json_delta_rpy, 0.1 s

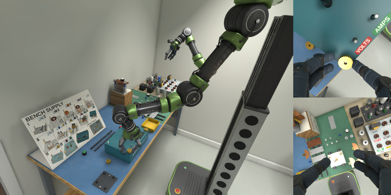R 533 -265 1243, 37 -4 -93, -26 -96 -6, 42, tips 0 -30 145, 12 29 147, -12 29 146. L 439 495 897, 8 5 -100, -84 -53 -10, 30, tips 0 25 146, 12 -21 147, -12 -22 147. Base. Camera 123 1056 1556, 35 -82 -46, -90 -44 9

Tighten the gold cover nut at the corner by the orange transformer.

{"left": {"position": {"x": -1.1, "y": -1.4, "z": 2.7}, "rotation": {"roll": -0.5, "pitch": 0.1, "yaw": 9.2}, "grip": 0.22}}
